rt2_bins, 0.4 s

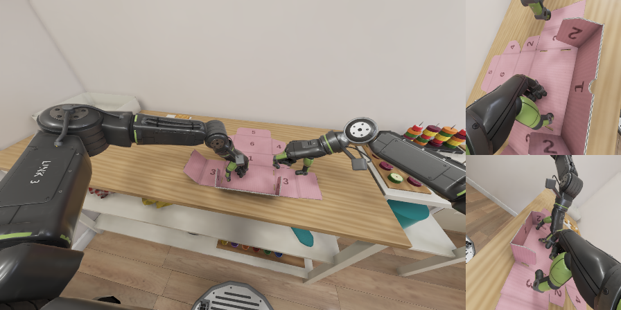R 468 -120 100, 1 21 -98, 7 97 21, 34, tips 16 13 109, 15 81 111, 6 44 74, -10 40 66, -21 39 59. L 485 56 24, -15 16 -98, -67 71 22, 42, tips 15 -19 124, 21 -75 126, 4 -76 126, -12 -76 122, -28 -78 109. Base. Head 8 43. Camera 102 11 496, 72 10 -68, 14 -99 0

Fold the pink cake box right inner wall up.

0 132 122 128 128 128 128 165 128 128 128 128 128 128 128 128 128 128 128 128 128 128 128 128 128 128 128 128 128 116 128 128 128 128 128 128 128 128 128 128 128 128 128 128 128 128 128 128 128 128
